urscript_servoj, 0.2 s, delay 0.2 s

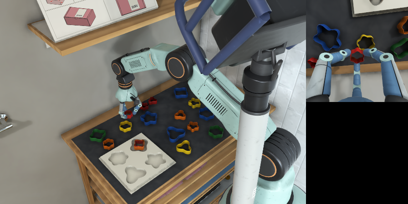R joints -6 52 63 -1 60 -48, 640 65 942, 1 0 -100, 59 81 0, 37, tips 0 -26 146, 23 13 147, -24 13 147. Torso joints 312. Base. Camera -253 628 1823, 62 -49 -62, -64 -77 -3
servoj([-0.1019, 0.9061, 1.1045, -0.0160, 1.0393, -0.8316])
rq_move(189)
set_thumb([0.000, -0.026, 0.146])
set_index([0.023, 0.013, 0.147])
set_middle([-0.024, 0.013, 0.147])
set_torso([0.312])
set_base([0.000, 0.000, 0.0000])

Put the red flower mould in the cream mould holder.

servoj([-0.2308, 0.7657, 1.3918, -0.0247, 0.8998, -0.7384])
rq_move(215)
set_thumb([0.000, -0.023, 0.146])
set_index([0.018, 0.011, 0.145])
set_middle([-0.019, 0.011, 0.145])
